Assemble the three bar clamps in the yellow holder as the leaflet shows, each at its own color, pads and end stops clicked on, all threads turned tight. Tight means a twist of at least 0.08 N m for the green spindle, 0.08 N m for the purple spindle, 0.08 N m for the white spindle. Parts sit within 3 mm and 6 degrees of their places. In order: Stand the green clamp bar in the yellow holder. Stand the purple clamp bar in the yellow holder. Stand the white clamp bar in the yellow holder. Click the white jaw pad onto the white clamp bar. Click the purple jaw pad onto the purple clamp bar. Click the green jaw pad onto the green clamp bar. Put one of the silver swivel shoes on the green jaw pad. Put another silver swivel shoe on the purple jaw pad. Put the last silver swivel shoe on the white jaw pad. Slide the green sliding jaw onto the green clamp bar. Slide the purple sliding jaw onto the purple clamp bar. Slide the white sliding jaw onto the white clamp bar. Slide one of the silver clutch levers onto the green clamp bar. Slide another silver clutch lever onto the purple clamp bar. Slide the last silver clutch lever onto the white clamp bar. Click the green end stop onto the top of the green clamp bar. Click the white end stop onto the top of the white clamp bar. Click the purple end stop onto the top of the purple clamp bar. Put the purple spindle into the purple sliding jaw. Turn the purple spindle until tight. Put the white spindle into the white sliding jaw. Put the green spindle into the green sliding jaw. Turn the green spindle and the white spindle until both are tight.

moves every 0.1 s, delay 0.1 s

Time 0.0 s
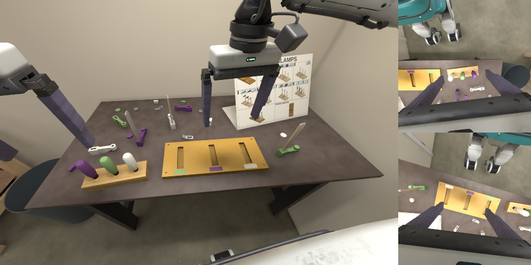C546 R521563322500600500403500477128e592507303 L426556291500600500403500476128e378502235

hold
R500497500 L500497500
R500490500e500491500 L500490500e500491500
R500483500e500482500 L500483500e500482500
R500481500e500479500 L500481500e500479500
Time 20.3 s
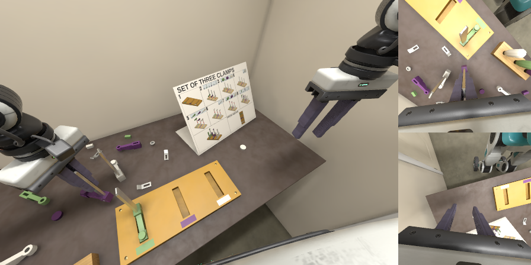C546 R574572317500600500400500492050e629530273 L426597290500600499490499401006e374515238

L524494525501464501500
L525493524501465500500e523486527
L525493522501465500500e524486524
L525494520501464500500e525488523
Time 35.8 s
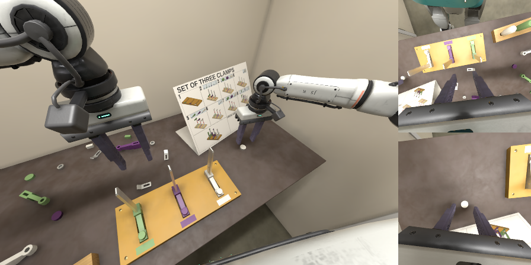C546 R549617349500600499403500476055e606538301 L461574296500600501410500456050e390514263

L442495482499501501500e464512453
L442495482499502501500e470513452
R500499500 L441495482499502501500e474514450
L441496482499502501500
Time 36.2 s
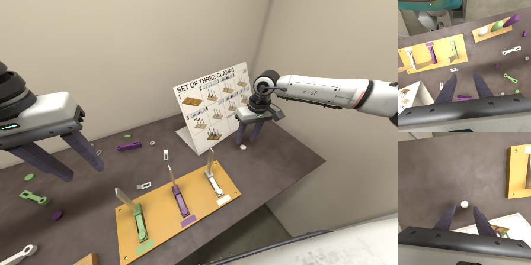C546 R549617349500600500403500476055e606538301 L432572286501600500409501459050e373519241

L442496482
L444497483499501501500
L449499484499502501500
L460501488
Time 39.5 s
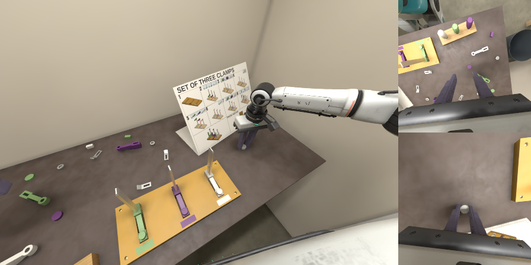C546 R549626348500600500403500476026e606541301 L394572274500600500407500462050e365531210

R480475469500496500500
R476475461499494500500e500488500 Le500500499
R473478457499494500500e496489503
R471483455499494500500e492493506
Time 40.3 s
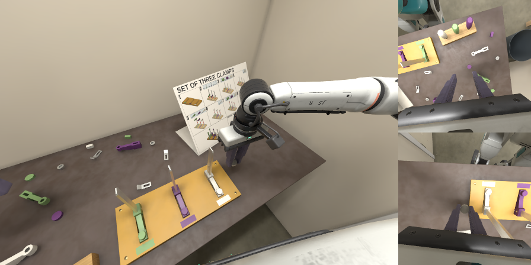C546 R528608314500600501408501460026e602534304 L394571274500600500407500462050e365530210

R476510463499494501500e474505514
R482512472499496501500e479506510 Le500501499
R490513484499498501500
R495512493
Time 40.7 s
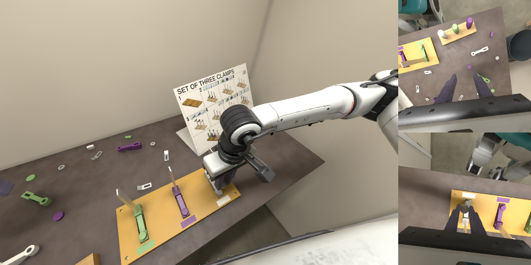C546 R518613297500600501412501453026e591536310 L394572274500600500407500462050e365530210

R498507498
hold
R500500500
hold
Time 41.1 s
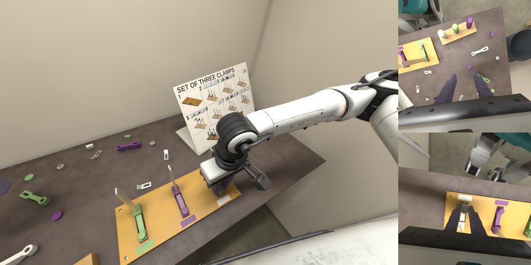C546 R516616295500600500412500453026e589538311 L394571274500600500407500462050e365530210

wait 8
R501502500
R502504500500499499500
R502503500
hold
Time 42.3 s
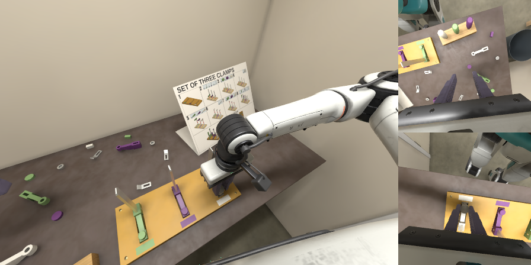C546 R517617296500600500412500452026e589538311 L394571274500600500407500462050e365530210

hold
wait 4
R500504500
R500508499500501501500
R500509499
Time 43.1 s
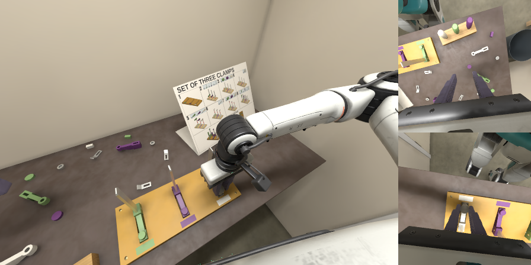C546 R517617296501600500412501452026e589538311 L394571274500600500407500462050e365530210

R500507500
R500506500
R500506500
R500507500
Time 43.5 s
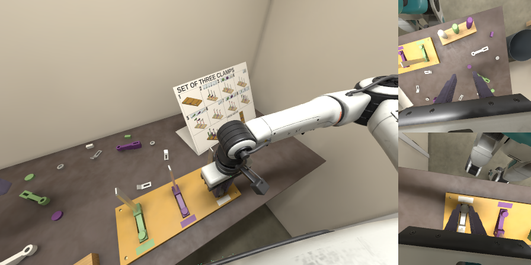C546 R517620295500600500412500453026e590540311 L394571274500600500407500462050e365530210

R500509500
hold
hold
hold
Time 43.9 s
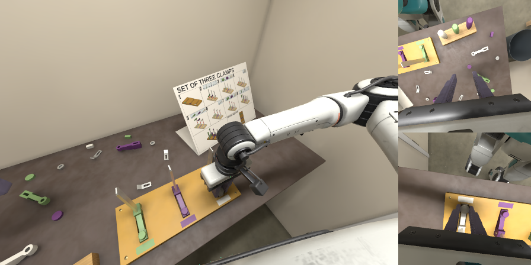C546 R517621296500600501412500453026e590541311 L394571274500600500407500462050e365530210

R500507500
R500508500
hold
hold
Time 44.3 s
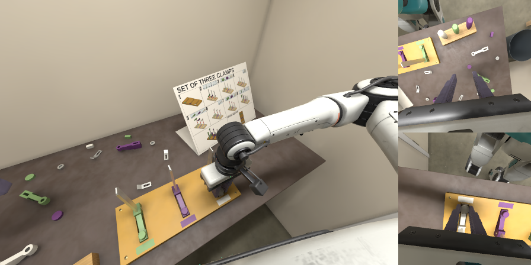C546 R517621296500600501412500453026e590541311 L394571274500600500407500462050e365530210

hold
R500504500
R500501500
R500498500
R500496500
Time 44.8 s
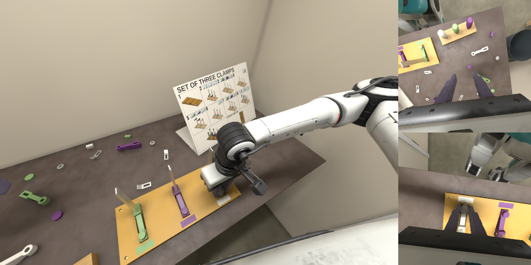C546 R517621295500600500412500453026e590541311 L394571274500600500407500462050e365530210

R500496500
hold
hold
hold
hold
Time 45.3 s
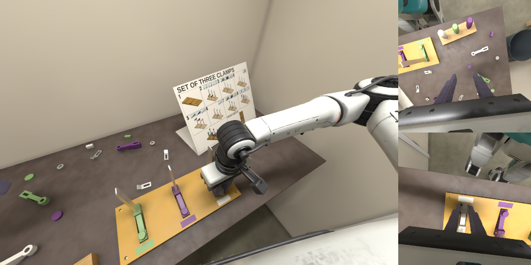C546 R517620295500600500412500453026e590540311 L394571274500600500407500462050e365530210

R500500499
R500501499
R500503499
hold
R500502500
hold
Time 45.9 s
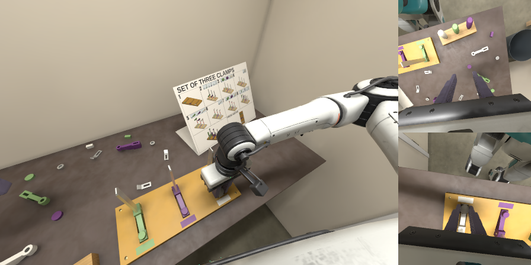C546 R517621295500600500412500453026e590541311 L394571274500600500407500462050e365530210

hold
R500500500500500500516
hold
hold
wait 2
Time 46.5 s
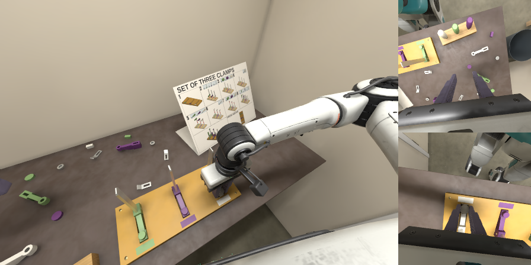C546 R517621295500600500412500453036e590541311 L394571274500600500407500462050e365530210

hold
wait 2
R502492501 L498509501500501500500
R506483502500501500508 L495521503500503500505
R516477506500503500500 L491535504500504500500
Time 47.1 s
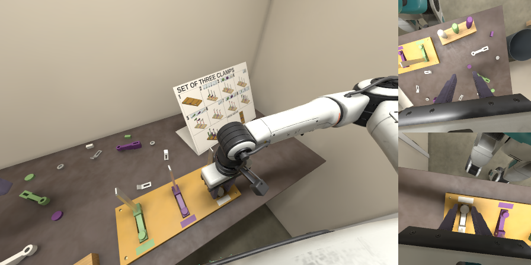C546 R517620295500600500412500453042e590540310 L394573274500600500407500463050e365530210

R526473510500505500500 L489546504500505500500
R535469513500507500500 L489553505500505500500
R540467514500509499500 L489556505501505500500
R542466515499509499500 L489554504501505500500
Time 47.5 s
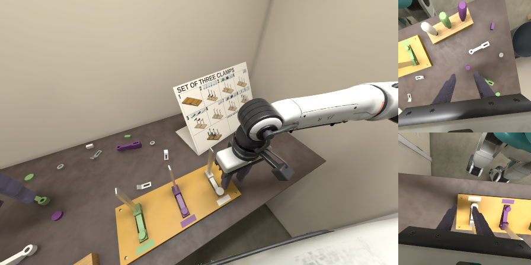C546 R528608300499600501409499459050e604534303 L390592276500600499405500469055e365535206

R543466515499508499500e536490465 L490548504501504500500
R543466515500508499500e531490465 L493537503501503501500
R542466515500509499500 L497525501
R543466515500509499500 L499512500
